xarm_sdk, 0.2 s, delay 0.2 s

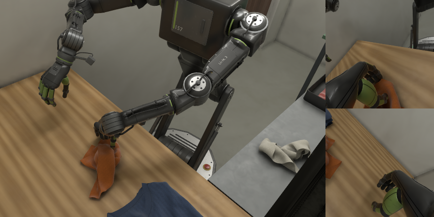R 547 -257 138, -1 0 -100, 100 2 -1, 40, tips 15 19 124, 21 74 126, 4 75 125, -12 75 121, -28 77 109. L 501 -45 25, 1 1 -100, 59 80 1, 41, tips 15 -19 124, 21 -75 125, 4 -75 125, -13 -76 121, -28 -78 109. Base. Camera 1126 504 964, -65 -36 -67, -57 81 11
right.set_servo_cartesian([547.0, -257.1, 138.5, -179.5, 0.1, 91.0])
right.set_gripper_position(356)
right.move_thumb(14.7, 19.3, 124.2)
right.move_index(20.9, 74.2, 125.5)
right.move_middle(4.1, 74.7, 125.3)
right.move_ring(-12.3, 74.5, 121.3)
right.move_little(-27.6, 76.7, 109.0)
left.set_servo_cartesian([501.5, -44.6, 24.8, 179.2, 0.0, 143.5])
left.set_gripper_position(364)
left.move_thumb(15.3, -18.9, 124.0)
left.move_index(21.0, -75.2, 125.1)
left.move_middle(4.2, -74.9, 125.0)
left.move_ring(-12.7, -76.0, 121.5)
left.move_little(-28.0, -77.8, 109.1)
base.move(0.0, 0.0, 0.0)

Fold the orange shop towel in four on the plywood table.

right.set_servo_cartesian([547.0, -257.1, 138.4, -179.5, 0.1, 91.0])
left.set_servo_cartesian([500.9, -45.9, 21.7, 179.7, 0.0, 143.5])
left.set_gripper_position(368)
left.move_thumb(15.4, -18.6, 124.0)
left.move_index(20.7, -75.8, 125.3)
left.move_middle(3.6, -75.5, 125.0)
left.move_ring(-12.7, -75.8, 121.4)
left.move_little(-27.9, -77.6, 109.1)
